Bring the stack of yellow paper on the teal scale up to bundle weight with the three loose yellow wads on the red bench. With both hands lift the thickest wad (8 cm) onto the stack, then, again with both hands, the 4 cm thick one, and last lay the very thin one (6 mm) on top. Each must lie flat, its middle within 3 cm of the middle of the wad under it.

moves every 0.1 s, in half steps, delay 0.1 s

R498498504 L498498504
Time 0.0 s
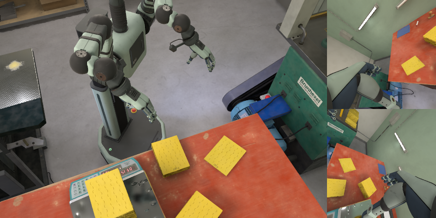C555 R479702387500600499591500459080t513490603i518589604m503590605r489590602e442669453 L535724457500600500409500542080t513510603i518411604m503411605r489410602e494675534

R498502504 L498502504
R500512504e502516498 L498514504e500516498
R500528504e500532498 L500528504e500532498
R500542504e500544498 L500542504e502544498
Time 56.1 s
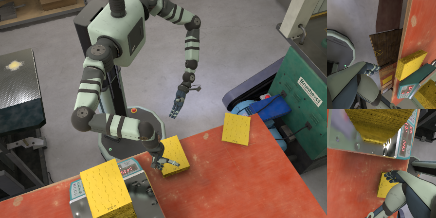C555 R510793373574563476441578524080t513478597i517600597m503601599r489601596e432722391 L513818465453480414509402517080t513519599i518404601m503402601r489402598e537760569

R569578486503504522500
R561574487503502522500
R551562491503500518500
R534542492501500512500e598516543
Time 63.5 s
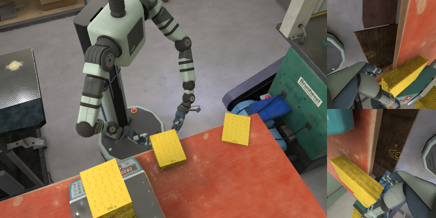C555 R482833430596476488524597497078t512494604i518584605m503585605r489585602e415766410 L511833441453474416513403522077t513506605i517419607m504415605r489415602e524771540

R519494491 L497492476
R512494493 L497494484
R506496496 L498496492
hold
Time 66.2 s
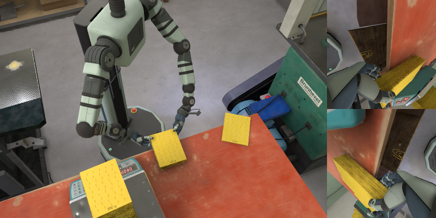C555 R485832428596476488524597497037t513512605i517562606m503561606r489561602e416765409 L511832436453474416512403522051t513490605i518413605m504440606r489442602e522771536

Rt501522496i500492498m500496499 Lt500494499i500504501m500502499r500490500
Rt501520496i500490498m500495499r500497499 Lt501487498i500508502m500504498
Rt501519495i500487497m500493498r500496499 Lt501482497i500511503m500507498
Rm500492498 Lt501485497
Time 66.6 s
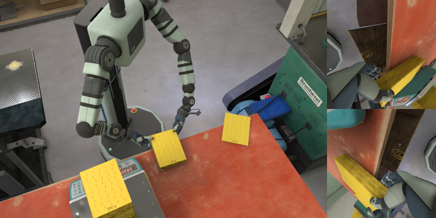C555 R485832428596476488524597497031t513518604i518561605m503561605r489560602e416765409 L511832436453474416512403522041t513484604i518421607m503440605r489433602e522771536

Rt501518495i499487497m500492498 Lt501486497i500506500m500512497r500503500
Rt501517496r501497499 Li500505499m501513496
R498494502r501497499 L498494502m501514496
R498490502 L498490502i500502499r500503499
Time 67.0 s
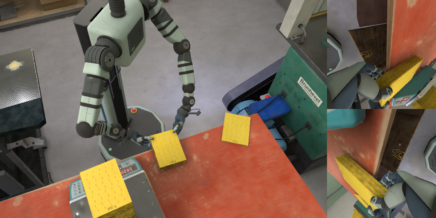C555 R485832428596476488524597497027t512519604i517559605m503559605r490558602e416765408 L511832436453475416512403522033t513481604i517429607m503440606r489435602e522771537

R500482502 L500480502t500487497m500514496r500503499
R500472504 L500472504t500486497i500502500
R500464504 L500464504
R498464502 L498462502t500485497i500502500m501515496r500502500
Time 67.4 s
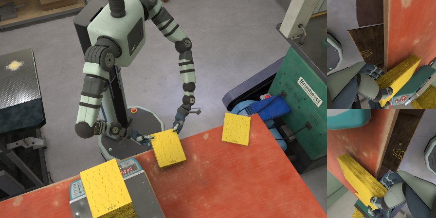C555 R485828428596476488524597497027t513519604i517559605m503558605r490557601e415762406 L511827436453475416512403522032t514481604i517431607m503441606r489438601e526769540

R500470502 L498468502
R500480502 L498478502498500502500
R500490502
L498494502
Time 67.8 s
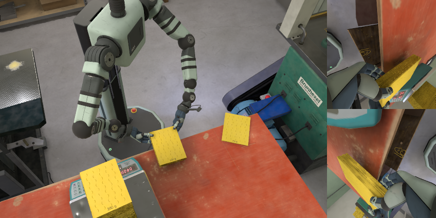C555 R485823428596476488524597497027t513519604i517559605m503558605r490557601e414759404 L511822436453474416512403522031t514480604i517433607m503441607r489440601e528767541

hold
R498498504
R498496504 L498496502t499485496m501516494r500501500
R496488500498498498500 L494488500498498502500
R492476492498496498500 L490476495498496500500
